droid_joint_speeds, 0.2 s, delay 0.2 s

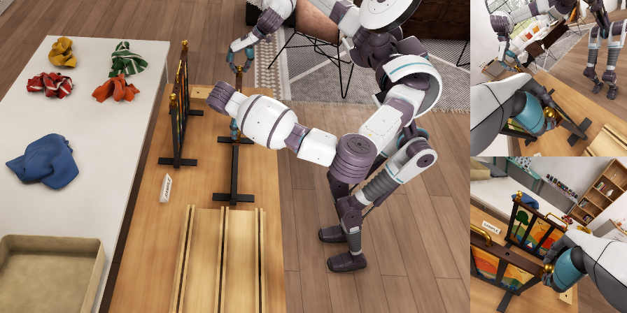R joints 142 62 -107 132 66 -80 83, 623 -221 393, -1 2 -100, 98 -19 -2, 17, tips 21 39 152, 34 78 154, 8 76 154. L joints 121 52 -86 91 128 -87 -76, 690 216 395, 2 -1 -100, 44 90 0, 18, tips 22 -38 153, 34 -77 155, 9 -75 154. Torso joints 440. Base. Camera 885 1494 1453, -11 -73 -67, -99 11 4

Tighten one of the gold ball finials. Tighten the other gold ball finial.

[0.08, -0.41, -0.14, -0.27, 0.52, -0.60, 1.30, 0.98, 0.000, 0.000, 0.000, 0.000, 0.000, 0.000, 0.000, 0.000, 0.000, 0.09, -0.26, -0.16, -0.13, -0.09, -0.62, -1.08, 0.97, 0.000, 0.000, 0.000, 0.000, 0.000, 0.000, 0.000, 0.000, 0.000, 0.003, 0.000, 0.000, 0.00]
